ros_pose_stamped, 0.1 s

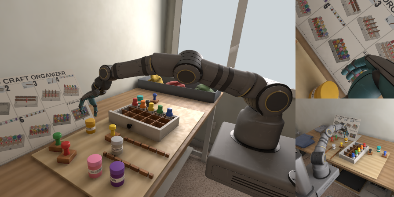R 697 170 105, -1 0 -100, 99 17 -1, 54, tips 13 6 104, 18 73 106, 3 73 105. Base. Camera 121 638 421, 48 -82 -32, -86 -52 4
pose: {position: {x: 0.6971, y: 0.1698, z: 0.1051}, orientation: {x: -0.645, y: -0.764, z: 0.002, w: 0.003}}
gripper: {position: 0.0536}
thumb: {thumb_x: 0.0126, thumb_y: 0.0064, thumb_z: 0.1043}
index: {index_x: 0.0182, index_y: 0.0725, index_z: 0.1056}
middle: {middle_x: 0.0032, middle_y: 0.0727, middle_z: 0.1050}
base: {forward: 0.0000, left: 0.0000, turn_left: 0.000}

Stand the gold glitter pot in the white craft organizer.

pose: {position: {x: 0.6966, y: 0.1691, z: 0.1051}, orientation: {x: -0.645, y: -0.765, z: 0.002, w: 0.003}}
gripper: {position: 0.0535}
thumb: {thumb_x: 0.0126, thumb_y: 0.0063, thumb_z: 0.1043}
index: {index_x: 0.0182, index_y: 0.0727, index_z: 0.1056}
middle: {middle_x: 0.0033, middle_y: 0.0721, middle_z: 0.1049}
base: {forward: 0.0001, left: 0.0001, turn_left: 0.000}
